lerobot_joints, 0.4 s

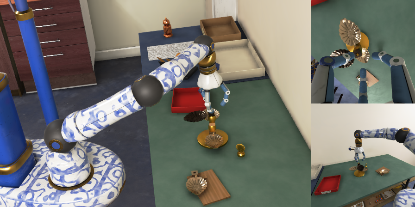R joints -7 62 78 72 115 -86 -68, 495 382 169, 10 3 -99, 80 -60 6, 49, tips 0 -32 146, 28 16 146, -28 16 146. Torso joints 516. Base. Camera 806 -1114 1159, -29 80 -53, 96 28 -10
{"j1.pos": -6.8, "j2.pos": 62.3, "j3.pos": 77.9, "j4.pos": 71.5, "j5.pos": 115.0, "j6.pos": -85.5, "j7.pos": -68.3, "grip.pos": 34, "thumb_x.pos": 0.0, "thumb_y.pos": -32.4, "thumb_z.pos": 146.1, "index_x.pos": 28.1, "index_y.pos": 16.5, "index_z.pos": 146.1, "middle_x.pos": -27.6, "middle_y.pos": 16.1, "middle_z.pos": 146.2, "t1.pos": 516.4, "forward.pos": 0.0, "left.pos": 0.0, "turn_left.pos": 0.0}

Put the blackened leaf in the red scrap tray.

{"j1.pos": -7.2, "j2.pos": 61.4, "j3.pos": 77.7, "j4.pos": 73.5, "j5.pos": 115.4, "j6.pos": -84.1, "j7.pos": -61.0, "grip.pos": 34, "thumb_x.pos": 0.0, "thumb_y.pos": -32.5, "thumb_z.pos": 146.1, "index_x.pos": 27.7, "index_y.pos": 16.1, "index_z.pos": 146.1, "middle_x.pos": -27.8, "middle_y.pos": 16.1, "middle_z.pos": 146.1, "t1.pos": 516.4, "forward.pos": 0.1, "left.pos": -0.1, "turn_left.pos": 0.0}
